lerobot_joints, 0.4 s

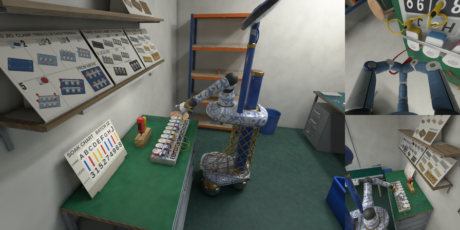R joints -97 61 -57 109 -8 41 1, 453 211 163, 55 -59 -59, 59 78 -23, 1, tips 0 -9 133, 6 4 129, -8 6 133. Torso joints 590. Base. Camera 118 1664 837, 24 -87 -43, -96 -27 0
{"j1.pos": -96.9, "j2.pos": 60.7, "j3.pos": -57.0, "j4.pos": 109.0, "j5.pos": -8.0, "j6.pos": 40.8, "j7.pos": 0.9, "grip.pos": 1, "thumb_x.pos": 0.0, "thumb_y.pos": -8.7, "thumb_z.pos": 132.6, "index_x.pos": 5.8, "index_y.pos": 3.6, "index_z.pos": 129.3, "middle_x.pos": -7.9, "middle_y.pos": 6.5, "middle_z.pos": 133.0, "t1.pos": 590.1, "forward.pos": 0.0, "left.pos": 0.0, "turn_left.pos": 0.0}

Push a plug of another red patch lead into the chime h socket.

{"j1.pos": -97.8, "j2.pos": 67.1, "j3.pos": -50.0, "j4.pos": 106.6, "j5.pos": -8.4, "j6.pos": 43.4, "j7.pos": 0.0, "grip.pos": 0, "thumb_x.pos": 0.0, "thumb_y.pos": -2.5, "thumb_z.pos": 128.4, "index_x.pos": 2.0, "index_y.pos": 0.7, "index_z.pos": 126.9, "middle_x.pos": 0.3, "middle_y.pos": 0.0, "middle_z.pos": 125.8, "t1.pos": 590.3, "forward.pos": 0.1, "left.pos": -0.2, "turn_left.pos": 0.0}
